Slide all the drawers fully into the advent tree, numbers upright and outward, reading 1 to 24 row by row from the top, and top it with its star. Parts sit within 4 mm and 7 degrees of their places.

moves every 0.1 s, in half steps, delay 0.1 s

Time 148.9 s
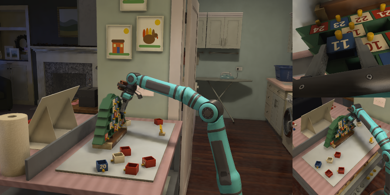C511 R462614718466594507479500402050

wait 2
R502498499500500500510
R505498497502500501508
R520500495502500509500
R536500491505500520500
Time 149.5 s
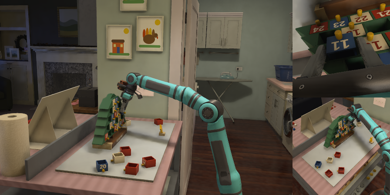C511 R462614718466594507479500402058

R540498490507500531500
R533496491509500539500
R515498495508500542500
R504500499510500544463
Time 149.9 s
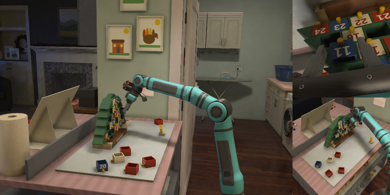C511 R468614717453588510480500402058

R498498500508500539500
R494496499507500533500
R484496503505500522500
R474496505
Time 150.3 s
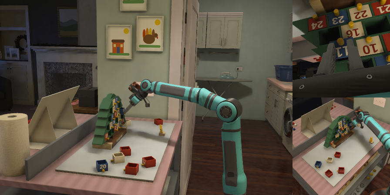C511 R467615717434574513480500402021

R468498505
R470500505
R480496501
R488496502
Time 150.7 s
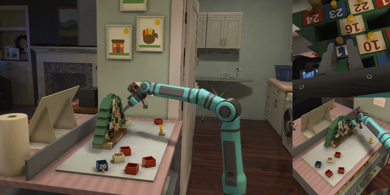C511 R462615719431571514480500402021

hold
hold
hold
hold
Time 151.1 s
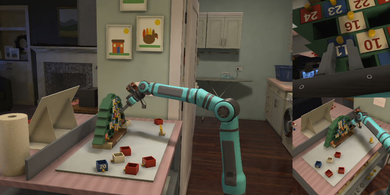C511 R461615719431571514480500402021

R514496493500492498500
R527498485500482498504
R544500464500462494500
R555506440501446492507
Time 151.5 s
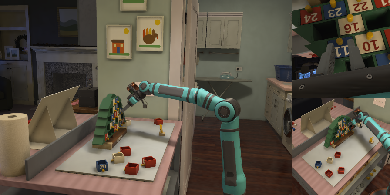C511 R464615717431572508488500401025

R556512406501428490500
R555516379501418488508
R548522358502410488500
R540526347503408488508
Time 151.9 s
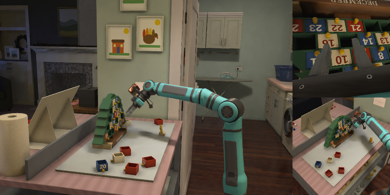C511 R473618700438576480531501405039

R538526341505408489500
R538524338506408490508
R537524338508408491500
R538526339508406490507
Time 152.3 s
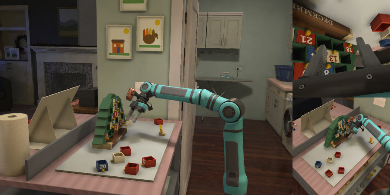C511 R478622677456580459570501429055

R535526340509406491500
R532526342510408492500
R522524342511408496500
R514526346512408498500
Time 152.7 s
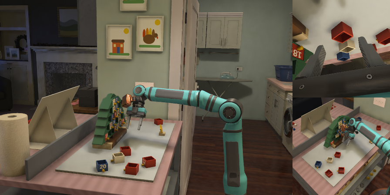C511 R484627648489585448598501480062

R503526347512408499500
R497526351513408499503
R493526350510410502500
R490526349510410503500
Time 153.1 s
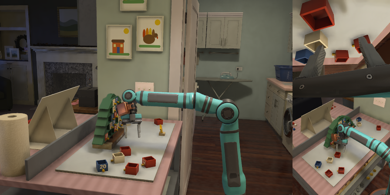C511 R484631626512588454597500526066

R488526351509410505500
R489526352510410507500
R489526353508410509500
R490526356507412510500
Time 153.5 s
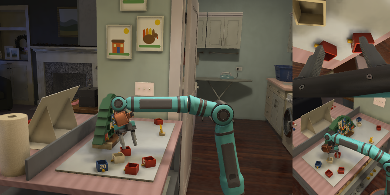C511 R482636601529591471571500571065

R491528371505420509500
R493528392503434508500
R497526424502452506500
R499518452500470504500
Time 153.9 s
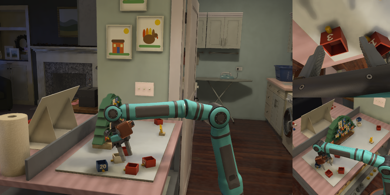C511 R480642578534594490530500596065

R500510478500484502500
hold
hold
hold
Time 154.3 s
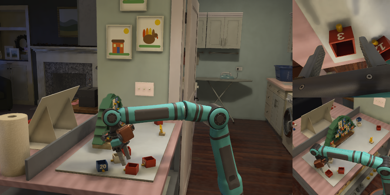C511 R479643575534594492523500597065

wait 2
R503498503
R503498505
hold
R503496503
hold
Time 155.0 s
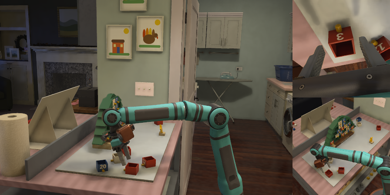C511 R479643576534594492523500597065

hold
R504504501
R506512501
R510526501
R515534500500500500494
R515534500
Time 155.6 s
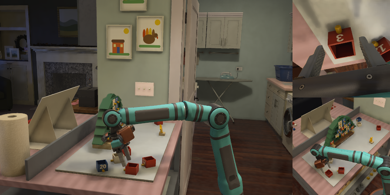C511 R480645576533594492523500597065

R511524499
R506514500
hold
hold
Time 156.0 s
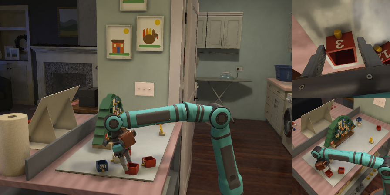C511 R482651576534594492523500597059

hold
R504496501500500502485
hold
hold
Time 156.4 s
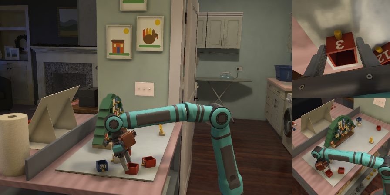C511 R482651575533594492523500597050

hold
R501498502
R501498502500500500493
R501498502500500500504
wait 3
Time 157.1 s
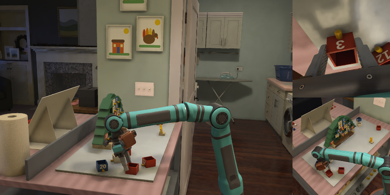C511 R482651576533594492523500597050

hold
R501486502500510500500
R502472507500520500500
R499454520500540500500
R498444536500558500500
R494438562498578500500
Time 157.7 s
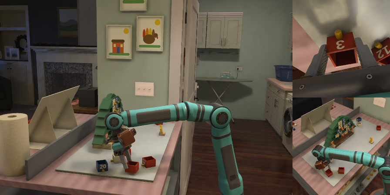C511 R481647577532594488536500593050

R492438582498592500500
R489440599500600502500
R487444607500602502500
R487446611501604502500
